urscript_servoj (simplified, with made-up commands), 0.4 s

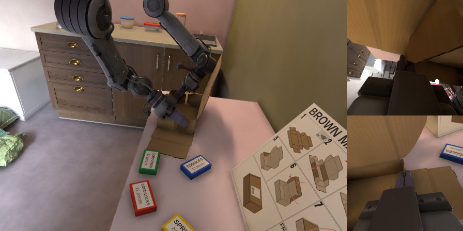R joints -7 15 -83 61 67 -17 47, 251 -118 47, 84 -4 -54, -5 -100 -1, 6. L joints -6 -6 -3 64 -55 -92 63, 180 112 36, -55 -3 -83, 7 -100 -1, 6. Torso joints 699. Base. Camera 281 -773 474, -10 85 -52, 98 17 10
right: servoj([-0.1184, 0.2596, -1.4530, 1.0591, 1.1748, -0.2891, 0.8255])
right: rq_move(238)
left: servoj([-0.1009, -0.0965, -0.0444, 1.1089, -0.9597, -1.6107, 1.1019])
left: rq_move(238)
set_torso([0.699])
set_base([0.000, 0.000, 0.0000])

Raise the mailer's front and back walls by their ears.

right: servoj([-0.1095, 0.2565, -1.4493, 1.0433, 1.1526, -0.2896, 0.8341])
right: rq_move(255)
left: servoj([-0.0999, -0.1069, -0.0285, 1.1128, -0.9634, -1.6289, 1.1013])
left: rq_move(189)
set_base([0.000, 0.000, 0.0004])
